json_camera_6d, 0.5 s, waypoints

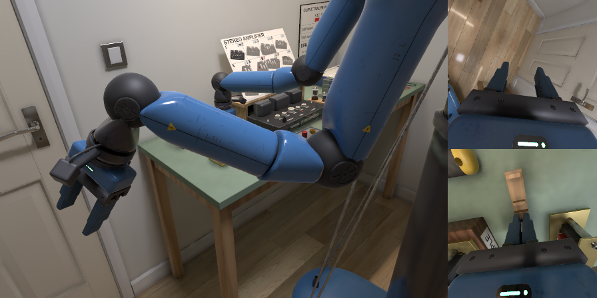R 9 -52 1182, 8 88 47, 63 32 -70, 8. L -239 107 483, -51 78 36, -77 -60 22, 54. Base. Camera 538, -7 -88 -47
{"right": {"position": [0.009, -0.052, 1.182], "rotation": [0.769, -0.354, 0.533, 0.635, 0.321, -0.703], "gripper": 0.008}, "left": {"position": [-0.239, 0.107, 0.483], "rotation": [-0.387, 0.169, -0.906, -0.769, -0.602, 0.216], "gripper": 0.054}, "base": [0.000, 0.000, 0.000]}

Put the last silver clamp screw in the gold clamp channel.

{"right": {"position": [0.003, -0.093, 1.149], "rotation": [0.769, -0.354, 0.533, 0.635, 0.321, -0.703], "gripper": 0.000}, "left": {"position": [-0.239, 0.107, 0.483], "rotation": [-0.387, 0.169, -0.906, -0.769, -0.602, 0.216], "gripper": 0.054}, "base": [0.000, 0.000, 0.000]}
